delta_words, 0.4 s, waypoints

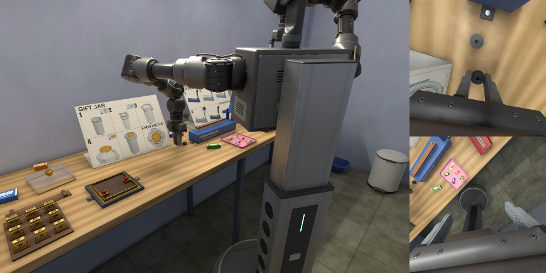R 380 87 1208, 0 100 0, 97 0 24, 110. L -145 523 1150, 0 100 0, 70 0 -71, 26. Base. Camera 563, 0 39 92, 100 -1 0

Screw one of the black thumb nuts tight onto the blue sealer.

R right 0 L right 6 up 85 away 6 tipaway 0 close 26 B500500500
